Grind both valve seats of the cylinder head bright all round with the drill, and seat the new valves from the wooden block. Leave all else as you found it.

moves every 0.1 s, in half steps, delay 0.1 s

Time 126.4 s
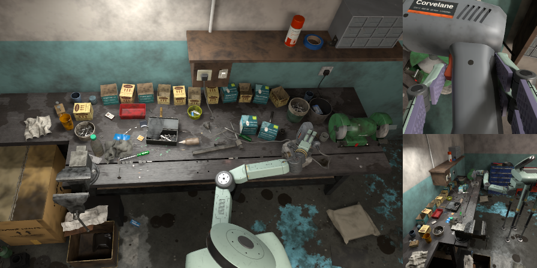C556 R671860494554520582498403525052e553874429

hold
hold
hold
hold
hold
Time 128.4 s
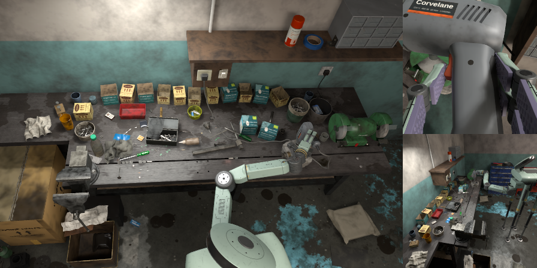C556 R671860494554520582498403525052e553874429

hold
hold
hold
hold
hold
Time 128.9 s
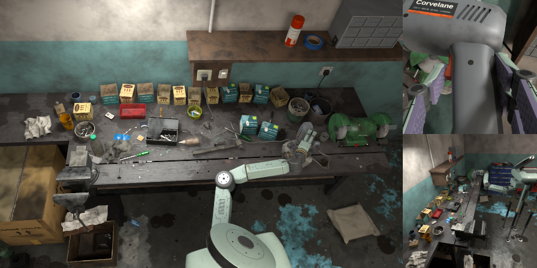C556 R671860494554520582498403525052e553874429

hold
hold
hold
R497490495
R495488491
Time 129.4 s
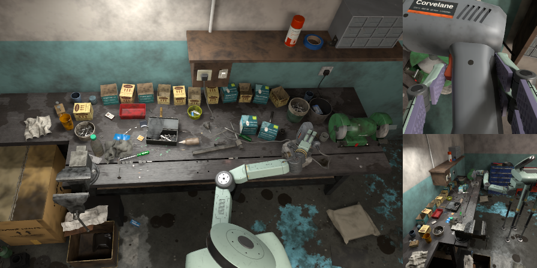C556 R671860494554519582498403524052e552874429

R495482489e496490499
R497476490
R505474495
R514476502
R523484505
